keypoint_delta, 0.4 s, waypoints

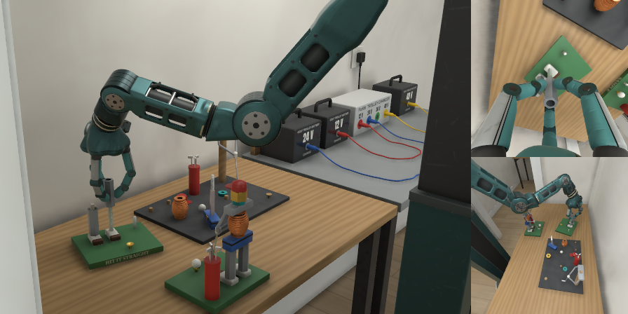R -258 487 1111, 1 100 -1, 69 -1 -72, 14, tips 0 -14 152, 14 8 151, -14 8 152. Camera 606, 1 34 94, 100 -2 0

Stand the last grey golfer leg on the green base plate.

R500541501510500488491500509t500508496i490498496m511496495
